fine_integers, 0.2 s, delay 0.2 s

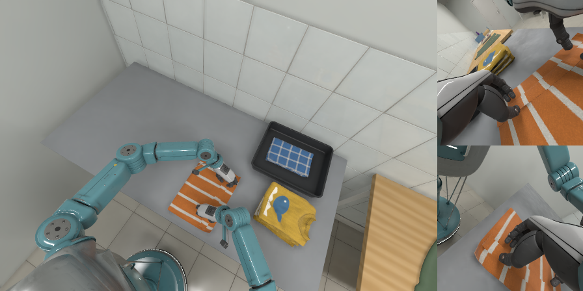R 479 58 809, 1 -1 -100, -39 92 -1, 25, tips 15 27 124, 21 67 126, 4 67 125. L 638 124 809, 2 -5 -100, -39 92 -5, 20, tips 16 -32 123, 21 -65 124, 4 -68 125. Base. Camera 383 -37 1692, 35 33 -88, 77 -63 7
47940,5802,80920,-6218,30738,-187,2516,1490,2677,12450,2106,6680,12555,372,6707,12512,63831,12386,80914,-6162,30731,-755,1956,1552,-3173,12310,2101,-6504,12450,425,-6753,12506,0,0,0

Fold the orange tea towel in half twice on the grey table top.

47940,5812,80766,-6238,30737,-202,2578,1461,2630,12458,2104,6714,12562,370,6692,12509,63883,12472,80815,-6169,30726,-768,2578,1556,-2625,12448,2100,-6681,12518,425,-6801,12577,5,-20,0
